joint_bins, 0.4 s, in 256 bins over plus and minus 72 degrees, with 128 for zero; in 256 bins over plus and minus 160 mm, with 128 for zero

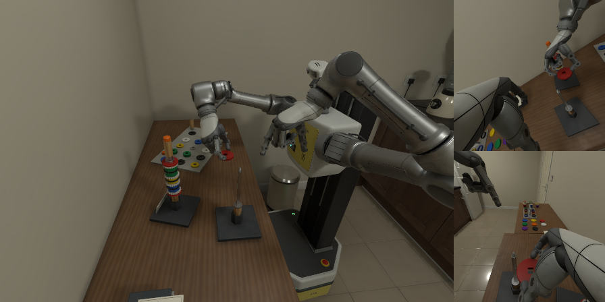R joints 99 30 -56 91 113 -64 32, 528 189 292, -46 20 -87, 45 89 -3, 31, tips 14 18 124, 16 81 124, 7 49 68, -11 46 60. L joints 115 105 -65 115 -74 94 -141, 401 337 383, 0 0 -100, -100 0 0, 73, tips 9 10 133, 17 -112 134, 7 -47 80, -10 -43 71. Torso joints 563. Base. Camera 691 834 710, -21 -83 -52, -97 23 2

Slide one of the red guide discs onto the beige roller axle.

132 118 126 117 128 129 124 39 128 128 128 128 128 128 128 128 128 128 128 128 128 128 128 128 128 128 128 181 128 128 128 128 128 128 128 128 128 128 128 128 128 128 128 128
